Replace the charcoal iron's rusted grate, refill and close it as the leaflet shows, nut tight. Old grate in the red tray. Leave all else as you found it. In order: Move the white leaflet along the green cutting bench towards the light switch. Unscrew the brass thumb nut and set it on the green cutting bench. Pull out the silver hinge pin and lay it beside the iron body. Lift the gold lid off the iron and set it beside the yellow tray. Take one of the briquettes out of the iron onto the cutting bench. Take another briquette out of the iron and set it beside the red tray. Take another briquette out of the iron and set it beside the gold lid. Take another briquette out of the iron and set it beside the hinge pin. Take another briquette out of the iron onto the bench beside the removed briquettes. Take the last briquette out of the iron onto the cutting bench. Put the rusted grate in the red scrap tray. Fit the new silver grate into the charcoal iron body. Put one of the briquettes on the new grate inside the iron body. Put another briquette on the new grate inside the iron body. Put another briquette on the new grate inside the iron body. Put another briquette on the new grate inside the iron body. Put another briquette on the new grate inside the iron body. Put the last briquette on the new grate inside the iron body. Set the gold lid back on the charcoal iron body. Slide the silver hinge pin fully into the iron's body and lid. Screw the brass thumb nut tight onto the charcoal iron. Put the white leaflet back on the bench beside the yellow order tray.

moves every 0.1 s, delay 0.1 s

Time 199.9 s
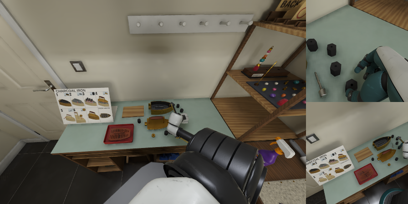C545 R553672376488590541596500528023t515520624i515572625m506543574r490540566l478539560e578615283

hold
hold
R498499500
hold
hold
R499499500
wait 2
R498508500t500501500
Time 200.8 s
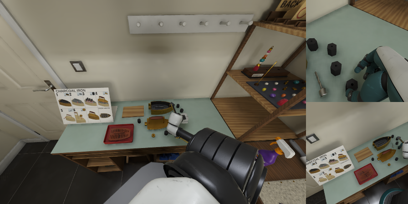C545 R552672376488590541596500528023t515520624i515572625m506543574r490540566l478539560e578615284

R498516500499500500500
R498521500
R499517500
R499510500
